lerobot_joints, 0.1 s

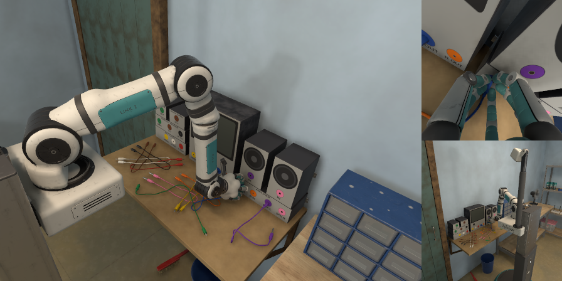R joints 23 65 110 -25 -53 110, 653 -159 61, 85 0 -53, -16 -95 -26, 17, tips 0 -16 147, 15 -5 147, 9 13 147, -11 15 148, -17 -5 148. Torso joints 894. Base. Camera -96 -623 853, 63 55 -55, 69 -72 7
{"j1.pos": 22.9, "j2.pos": 65.0, "j3.pos": 109.9, "j4.pos": -24.6, "j5.pos": -53.3, "j6.pos": 110.4, "grip.pos": 11, "thumb_x.pos": 0.0, "thumb_y.pos": -15.7, "thumb_z.pos": 146.6, "index_x.pos": 15.2, "index_y.pos": -5.2, "index_z.pos": 146.8, "middle_x.pos": 9.1, "middle_y.pos": 12.9, "middle_z.pos": 146.8, "ring_x.pos": -10.8, "ring_y.pos": 14.8, "ring_z.pos": 147.8, "little_x.pos": -17.0, "little_y.pos": -5.5, "little_z.pos": 147.7, "t1.pos": 893.5, "forward.pos": 0.0, "left.pos": 0.0, "turn_left.pos": 0.0}

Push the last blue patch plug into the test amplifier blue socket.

{"j1.pos": 22.8, "j2.pos": 65.1, "j3.pos": 109.6, "j4.pos": -24.5, "j5.pos": -53.4, "j6.pos": 110.5, "grip.pos": 10, "thumb_x.pos": 0.0, "thumb_y.pos": -16.2, "thumb_z.pos": 146.7, "index_x.pos": 15.6, "index_y.pos": -5.1, "index_z.pos": 146.8, "middle_x.pos": 8.9, "middle_y.pos": 12.7, "middle_z.pos": 146.7, "ring_x.pos": -9.6, "ring_y.pos": -11.3, "ring_z.pos": 133.7, "little_x.pos": -0.9, "little_y.pos": 15.4, "little_z.pos": 133.5, "t1.pos": 893.6, "forward.pos": 0.2, "left.pos": 0.0, "turn_left.pos": 0.0}
